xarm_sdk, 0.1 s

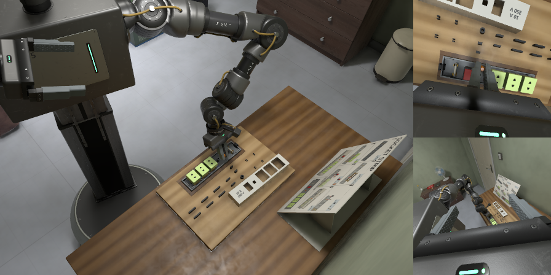R 310 22 692, 7 95 -29, 99 -9 -8, 110. L 300 417 92, 36 11 -93, 29 -96 0, 8. Camera 862 21 1157, -51 29 -81, 45 89 3
right.set_servo_cartesian([310.1, 22.5, 691.9, -164.3, -72.4, 69.5])
right.set_gripper_position(850)
left.set_servo_cartesian([300.1, 417.5, 92.2, -179.9, -22.0, 16.8])
left.set_gripper_position(65)

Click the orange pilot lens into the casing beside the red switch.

right.set_servo_cartesian([310.3, 22.7, 691.9, -164.3, -72.4, 69.5])
left.set_servo_cartesian([279.2, 407.6, 81.0, -180.0, -22.0, 16.8])
left.set_gripper_position(0)
